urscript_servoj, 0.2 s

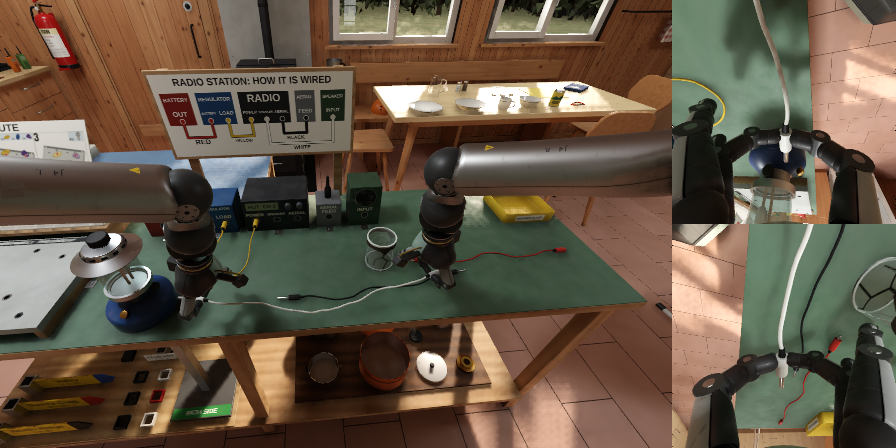R joints 112 37 -122 102 -73 2 132, 563 -272 86, 13 -16 -98, 94 34 7, 7, tips 0 -15 129, 23 87 141, 0 10 131, -23 77 145. L joints 113 32 -123 107 -75 0 146, 541 249 86, 14 24 -96, -96 27 -7, 7, tips 0 15 129, 23 -81 144, 0 -10 130, -23 -78 145. Torso joints 698. Base. Camera 140 -8 615, 77 -7 -64, -9 -100 0
servoj([1.9482, 0.6543, -2.1293, 1.7815, -1.2783, 0.0277, 2.3015]) # right
rq_move(240) # right
set_thumb([0.000, -0.015, 0.129]) # right
set_index([0.023, 0.087, 0.141]) # right
set_middle([0.000, 0.010, 0.131]) # right
set_ring([-0.023, 0.077, 0.145]) # right
servoj([1.9702, 0.5620, -2.1549, 1.8653, -1.3129, 0.0082, 2.5420]) # left
rq_move(240) # left
set_thumb([0.000, 0.015, 0.129]) # left
set_index([0.023, -0.081, 0.144]) # left
set_middle([0.000, -0.010, 0.130]) # left
set_ring([-0.023, -0.078, 0.145]) # left
set_torso([0.698])
set_base([0.000, 0.000, 0.0000])

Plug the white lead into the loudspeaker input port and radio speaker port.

servoj([1.9951, 0.6721, -2.1182, 1.8613, -1.2709, 0.0053, 2.1779]) # right
rq_move(255) # right
set_thumb([0.000, -0.007, 0.124]) # right
set_index([0.023, 0.088, 0.140]) # right
set_middle([0.000, -0.003, 0.124]) # right
set_ring([-0.023, 0.076, 0.146]) # right
servoj([2.0282, 0.5747, -2.1603, 1.9356, -1.2885, -0.0044, 2.4004]) # left
rq_move(255) # left
set_thumb([0.000, 0.007, 0.124]) # left
set_index([0.023, -0.080, 0.145]) # left
set_middle([0.000, 0.002, 0.124]) # left
set_base([0.000, 0.000, -0.0003])
